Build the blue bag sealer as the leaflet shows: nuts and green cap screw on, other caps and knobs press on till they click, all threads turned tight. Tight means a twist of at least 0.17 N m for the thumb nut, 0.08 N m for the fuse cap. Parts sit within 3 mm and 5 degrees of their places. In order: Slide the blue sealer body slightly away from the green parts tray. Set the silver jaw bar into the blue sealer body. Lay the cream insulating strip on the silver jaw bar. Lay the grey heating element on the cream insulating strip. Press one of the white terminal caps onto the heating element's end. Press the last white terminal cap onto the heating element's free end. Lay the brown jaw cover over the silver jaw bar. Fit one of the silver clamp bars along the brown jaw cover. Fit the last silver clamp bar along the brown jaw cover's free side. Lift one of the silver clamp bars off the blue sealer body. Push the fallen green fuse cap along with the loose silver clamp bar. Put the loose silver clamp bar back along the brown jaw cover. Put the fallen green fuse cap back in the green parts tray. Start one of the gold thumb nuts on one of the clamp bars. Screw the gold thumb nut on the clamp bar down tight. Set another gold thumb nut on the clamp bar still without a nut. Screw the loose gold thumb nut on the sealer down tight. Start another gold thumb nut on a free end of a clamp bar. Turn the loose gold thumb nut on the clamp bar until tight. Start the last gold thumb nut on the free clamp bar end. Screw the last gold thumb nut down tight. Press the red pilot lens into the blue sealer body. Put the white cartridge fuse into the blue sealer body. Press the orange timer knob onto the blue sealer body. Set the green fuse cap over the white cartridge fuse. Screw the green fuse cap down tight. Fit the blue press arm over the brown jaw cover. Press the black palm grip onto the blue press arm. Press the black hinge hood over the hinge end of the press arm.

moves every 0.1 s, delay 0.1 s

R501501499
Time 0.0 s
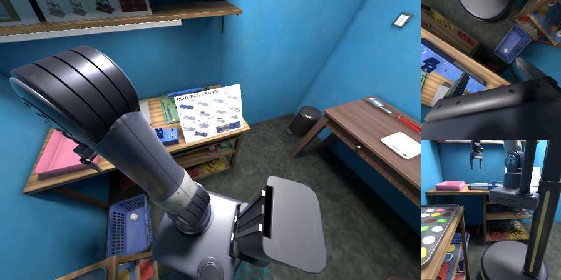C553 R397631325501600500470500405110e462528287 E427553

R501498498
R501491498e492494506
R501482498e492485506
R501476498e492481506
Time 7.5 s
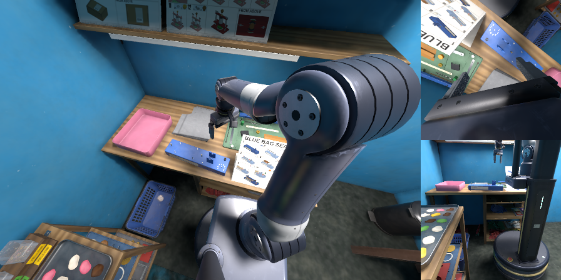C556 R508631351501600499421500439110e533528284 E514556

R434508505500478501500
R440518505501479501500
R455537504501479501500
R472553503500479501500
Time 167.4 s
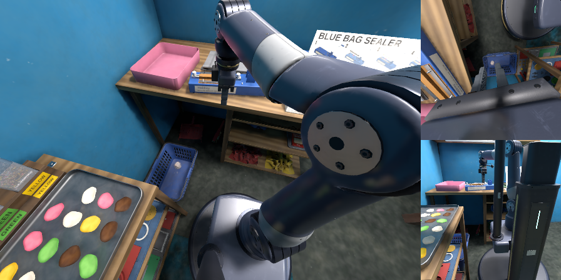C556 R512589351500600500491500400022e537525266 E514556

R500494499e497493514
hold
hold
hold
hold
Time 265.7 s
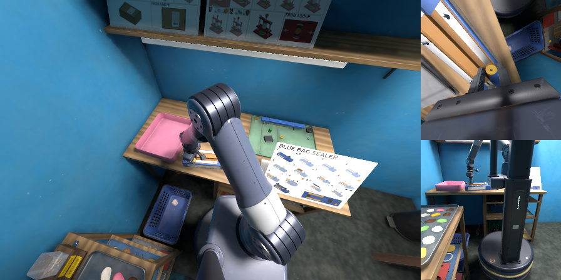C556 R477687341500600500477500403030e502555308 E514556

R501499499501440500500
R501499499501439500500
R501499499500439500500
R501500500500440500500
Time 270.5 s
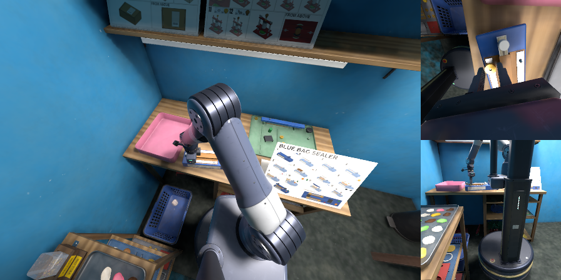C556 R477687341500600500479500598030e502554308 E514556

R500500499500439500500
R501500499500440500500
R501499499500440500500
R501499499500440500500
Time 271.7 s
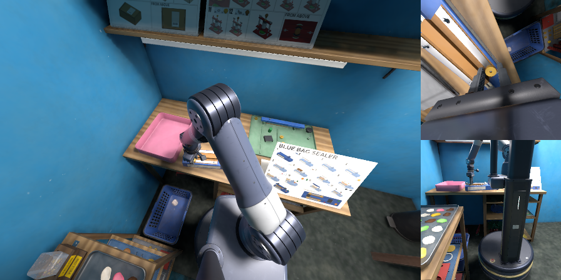C556 R477687341500600500477500403030e502554308 E514556

R499499502501440500500
R500499499500440500500
R501499499500440500500
R501499499500439500500
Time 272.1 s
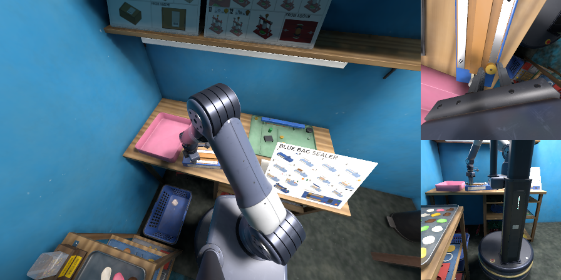C556 R477687341500600500562500421030e502555308 E514556

R501499499500439500500
R501499500501440500500
R501500500501440500500
R501500499500444500500
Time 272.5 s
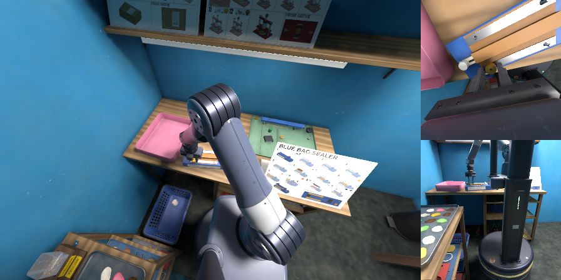C556 R477687341500600500600500500030e502554308 E514556

R501499499500465500500
R501499499500487500500
hold
hold
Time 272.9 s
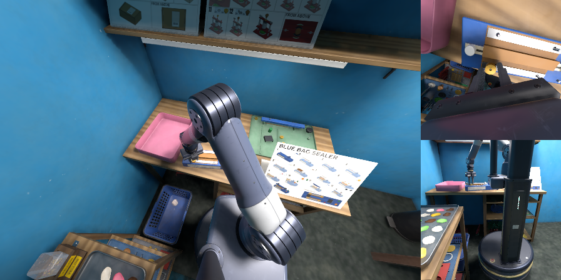C556 R477687341500600500591500541030e502554308 E514556

R500499500500525500470
R500499500500549500500
R501500499500558500500
R501500499500559501500
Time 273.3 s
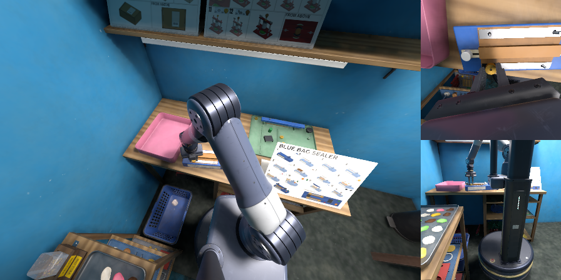C556 R477687341500600500600500496023e502555308 E514556

R501500499500559501500
R501500499500560500500
R501500499500559500500
R501500499500559501500
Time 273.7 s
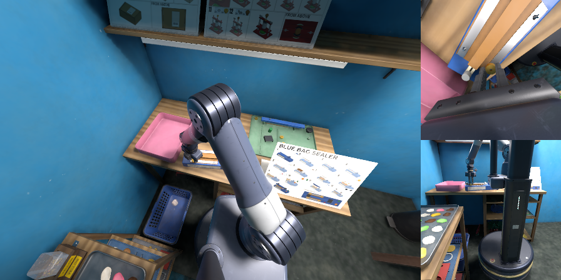C556 R477687341500600500561500421022e502554308 E514556

R501500499500559501500
R500499499500559500500
R500499499500559500500
R500499500500559501500
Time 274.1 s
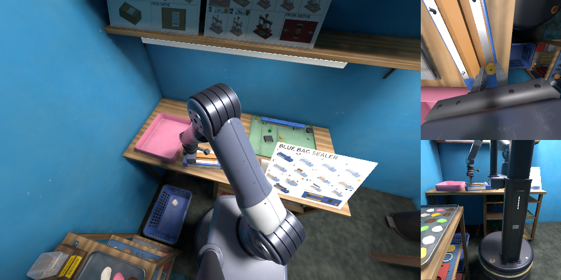C556 R477687341500600500477500403022e502554308 E514556

R501499500500559501500
R501499500500559501500
R501499500500559501500
R501499500500559501500
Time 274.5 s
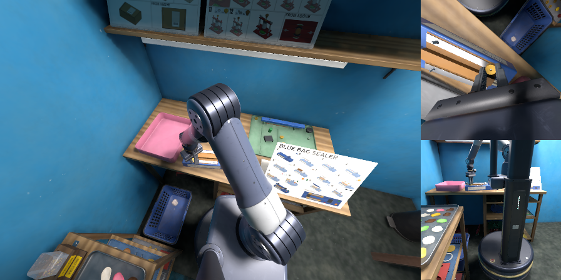C556 R477687341501600500411501455022e502554308 E514556

R501499500500560501500
R501499500500560501500
R501499500500560501500
R501499500500561501500
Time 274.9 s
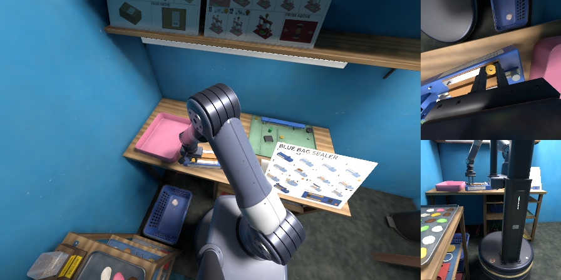C556 R477687341500600500408501539022e502555308 E514556

R501499500500561501500
R501499499500562500500
R501499499500561500500
R500500499500557500500
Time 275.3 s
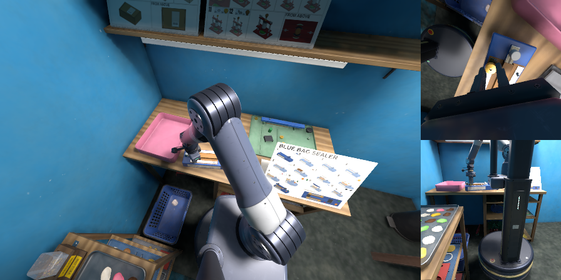C556 R477687341500600500472500596023e502554308 E514556

R500500500500537500500
hold
R501499500
hold
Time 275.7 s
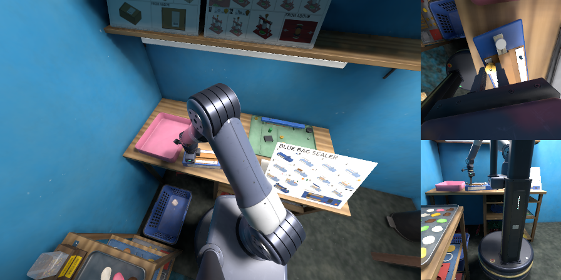C556 R477687341500600500514500599024e502555308 E514556

R501499500501505501500
R501499500500525501500
R501499500500543500500
R501499500500533500500
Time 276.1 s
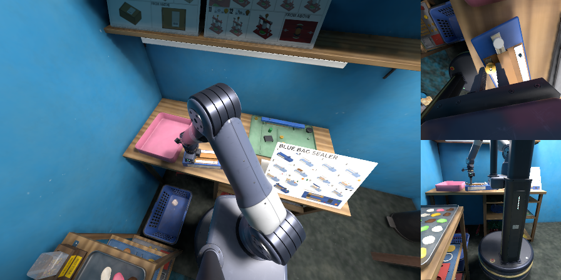C556 R477687341500600499537501593024e502554308 E514556

hold
hold
hold
R501500500500501500511
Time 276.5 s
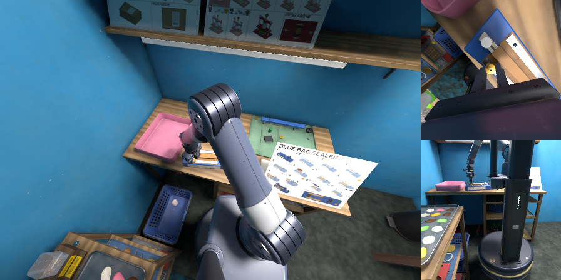C556 R477687341500600500554500584023e502554308 E514556

hold
hold
R501499499
R502492500500499500500
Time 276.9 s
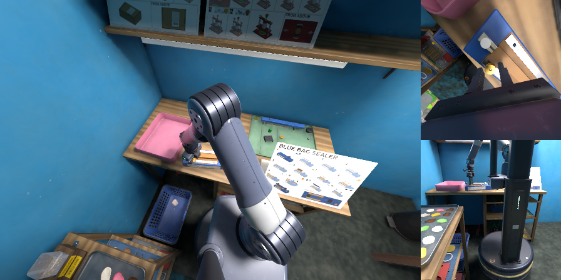C556 R477687341500600500555500584034e502555308 E514556

R505481503500497499500
R516479511500493498500
R531488523499487497500
R543498534498482496500
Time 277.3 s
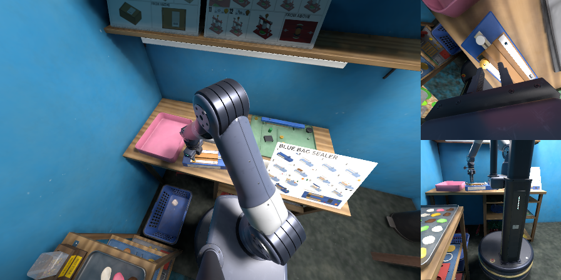C556 R484680347502600499545500589034e508551309 E514556

R550503540498479494500
R553504542498477494500
R554504542499477494500
R554504543500477493500
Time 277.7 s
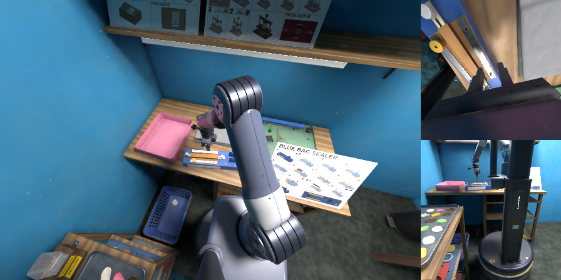C556 R506682364511599498514501599034e518556318 E514556

R554504543501477493500
R553504543501477494500
R554504544501477494500
R553504543502477493500
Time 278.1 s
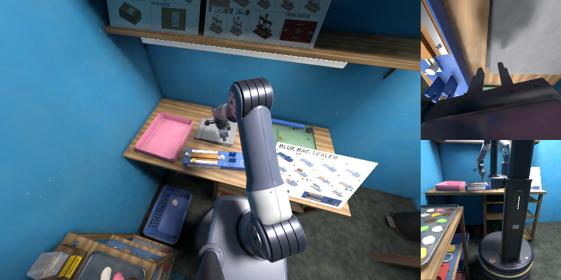C556 R529684383519598503480501598034e529563327 E514556

R553504544503476493500
R552503545504476494500
R552503544504477495500
R552503545504477495500
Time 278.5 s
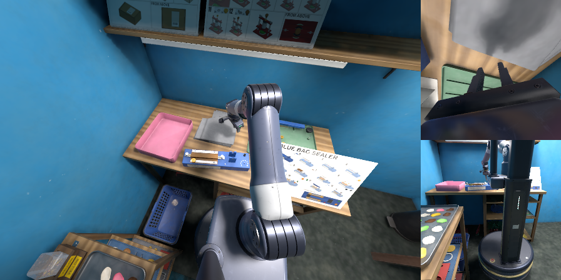C556 R551686402524596515447500585034e540571333 E514556

R551504544504477495500
R549504544505477495500
R547503542505478496500
R543502539505480496500
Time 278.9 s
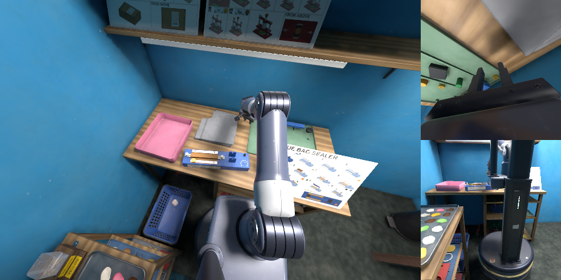C556 R572689421523593528422500563034e552582338 E514556

R538502534505482497500
R531503528505485498500
R526504523504487498500
R518505517503491499500
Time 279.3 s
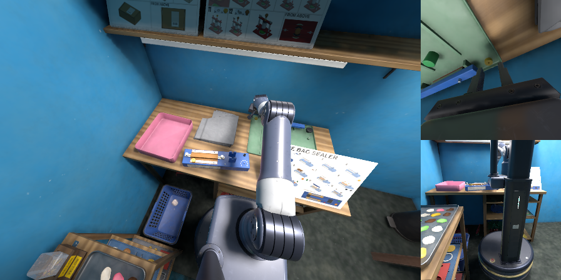C556 R587691434518591538410500543034e562594340 E514556

R511507510502495500500
R506506505501497500500
hold
hold
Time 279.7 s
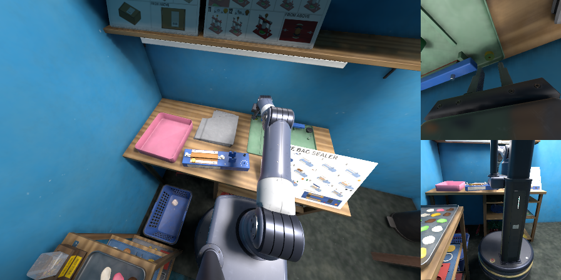C556 R590693437516590540407500538034e564600341 E514556

hold
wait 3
R499499499
hold
hold
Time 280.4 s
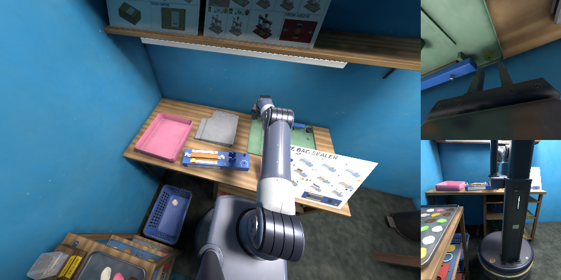C556 R590693437516590540408500538034e564600341 E514556

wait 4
R498506493500500500497
R496512489
R498517495
R502518503
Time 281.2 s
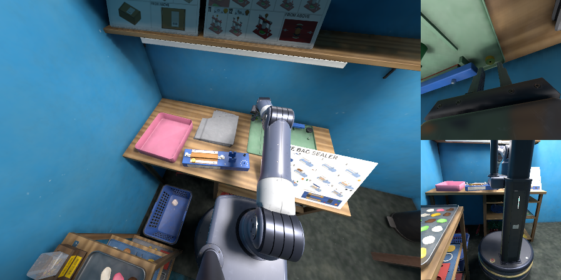C556 R589696435516590540408500538031e563600341 E514556

R503517506
R503510504
R501504501
hold
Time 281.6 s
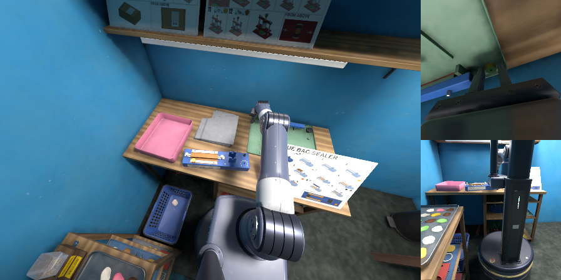C556 R590703437516590540408500538031e564608341 E514556

hold
hold
R501499499500500500470
hold
hold
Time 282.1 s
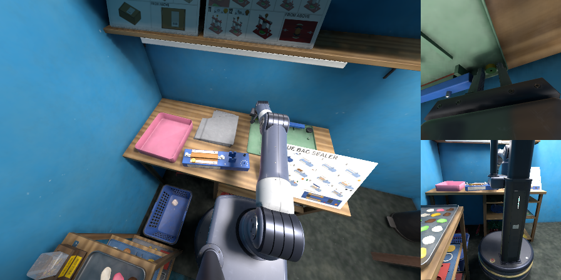C556 R590703437516590540408500538025e564608341 E514556

hold
hold
hold
R500486500
R499472499500499500500
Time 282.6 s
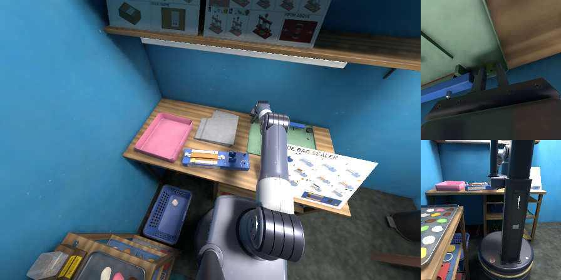C556 R590701437516590540408500538024e564606341 E514556

R496459497500491500500
R490456494500482500500
R477465486500474500500
R463480477500467500500
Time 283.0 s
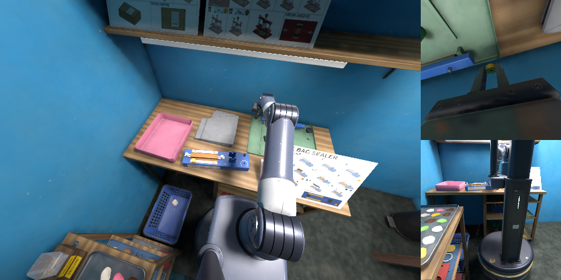C556 R585685434507590543401500515024e564589338 E514556

R454491471500463500500
R451495469500461500500
R447497466500459500500
R446498464500459500500
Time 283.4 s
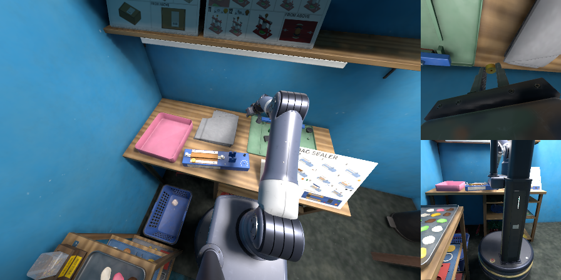C556 R564682421483590540409501459024e561575334 E514556

R445499463500458500500
R444499461499456500500
R446498460499456500500
R446498459500456501500
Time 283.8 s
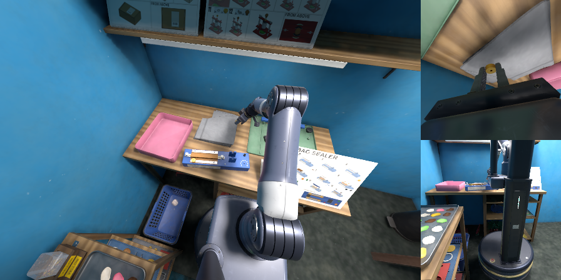C556 R541682406463590522450501413024e554570332 E514556

R446499459500456501500
R447499459499456500500
R448499459499456499500
R450498460500457500500
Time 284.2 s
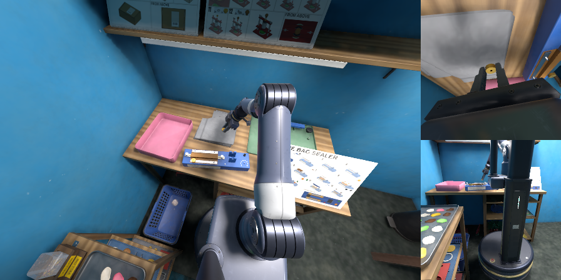C556 R518681389457590494513500401024e543568332 E514556

R450498460500456500500
R453498461500458500500
R454498462500459500500
R457498464500462500500
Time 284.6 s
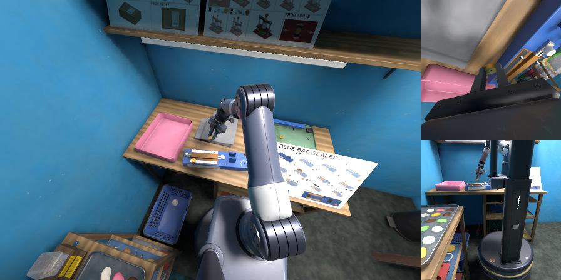C556 R497681372469590470570500428024e528569330 E514556

R463498469500466500500
R469499474500471500500
R474500478499475500500
R480502482499481500500
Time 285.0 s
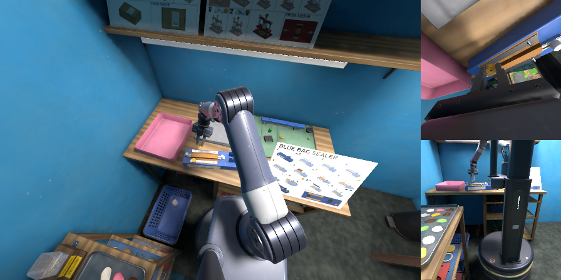C556 R482680361486590459594500467024e514570327 E514556

R487505489500488501500
R493507493500493501500
R497505497500497500500
hold
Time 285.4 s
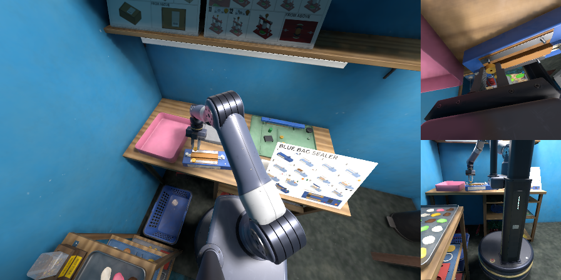C556 R478683358491590457598500479024e510573327 E514556

hold
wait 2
R501499499
R502499499
hold
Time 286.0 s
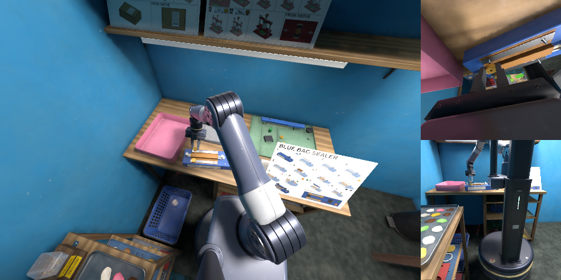C556 R478683358491590457598500479024e510573327 E514556

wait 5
R500500499
R499502499
R499503499
R500503499
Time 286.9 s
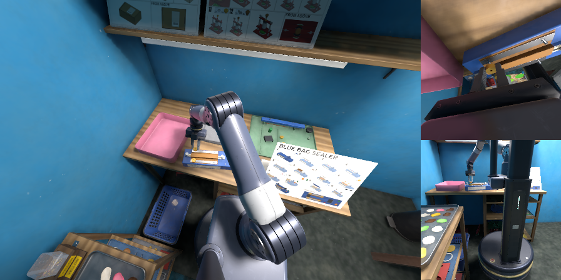C556 R478684358491590457598500479024e510574327 E514556

R501503499
R501504499
hold
hold
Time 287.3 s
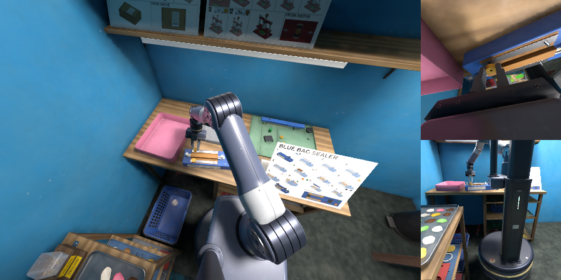C556 R478686358491590457598500479024e510575327 E514556

hold
R500502499
R500504499
R501503498
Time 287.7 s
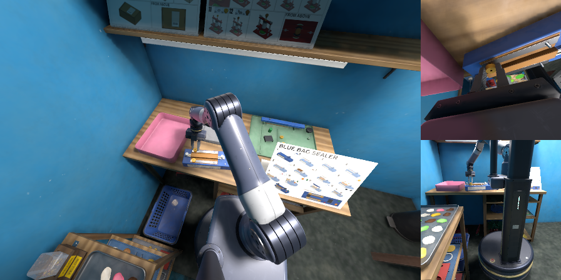C556 R478686358491590457598500479024e509575328 E514556

hold
hold
R500502498500500500510
R500502498500500500507
hold
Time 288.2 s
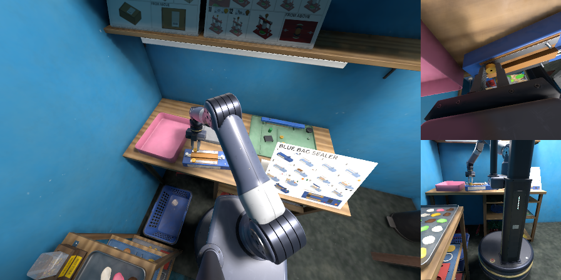C556 R478687358491590457598500479033e509576328 E514556

hold
R501499499508500499500
R501500499521500496500
R501499499529500494500
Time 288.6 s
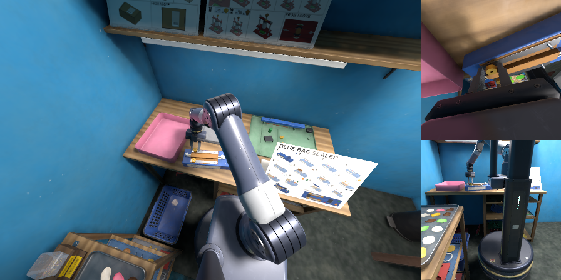C556 R478687358492593464598500479031e508570324 E514556

R500498499530500494500
R500498499522500496500
R500498499510500498500
hold
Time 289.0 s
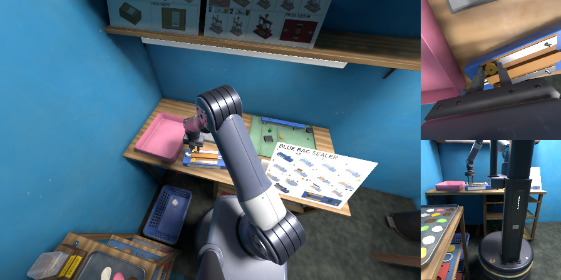C556 R478687358500600499598500479031e505560315 E514556

hold
hold
R500499499500524500469
R500499500500549500500
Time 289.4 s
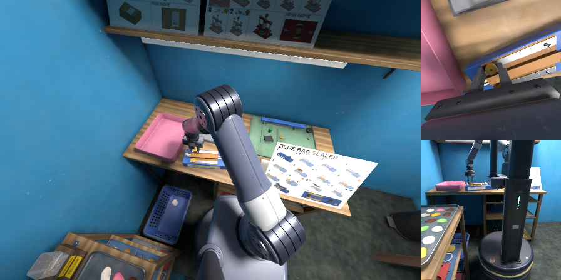C556 R478687358500600500597500475031e505560315 E514556

R501499500500558501500
R500499500500559501500
R501499500500559501500
R501499499500560501500
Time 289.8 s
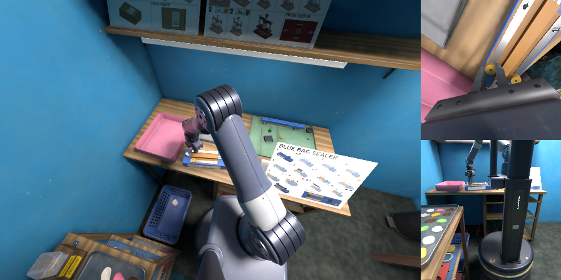C556 R478687358500600500545500411022e505560315 E514556

R501499499500559500500
R501499499500558500500
R501499499500559501500
R501499499500560501500
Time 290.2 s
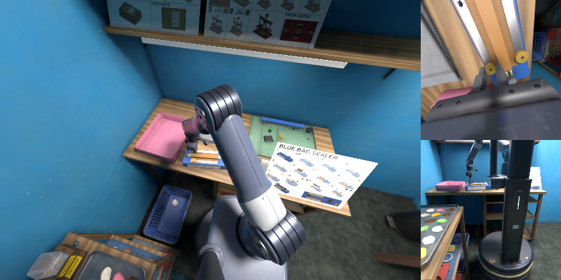C556 R478687358500600500460500409022e505560315 E514556

R501499498500559501500
R501499498500559501500
R500499498500559501500
R500499498499559501500
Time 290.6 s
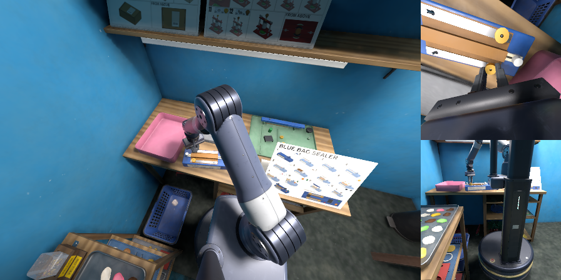C556 R478687358500600500404500473022e505560315 E514556

R500499498499559501500
R500499498500560501500
R500499498500559501500
R499499498500559501500
